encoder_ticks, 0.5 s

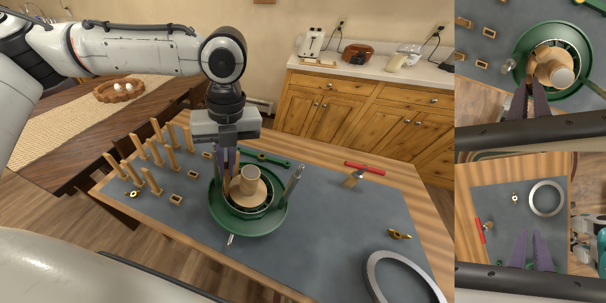R joints 148 62 -124 107 -61 101 -29, 380 -330 313, 0 0 -100, -93 36 0, 12. L joints 107 33 -94 112 106 -89 -77, 383 100 197, -1 0 -100, 41 -91 0, 10. Torso joints 371. Base. Head 17 46. Camera 147 24 521, 67 20 -72, 29 -96 0
3729,2749,638,3266,1357,3196,1720,12,3265,2420,979,3327,3252,1031,1174,10,371,0,0,2048,2243,2570

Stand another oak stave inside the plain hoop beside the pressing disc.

3729,2749,638,3266,1357,3196,1720,12,3251,2420,971,3334,3234,1042,1178,0,371,0,0,2048,2243,2570
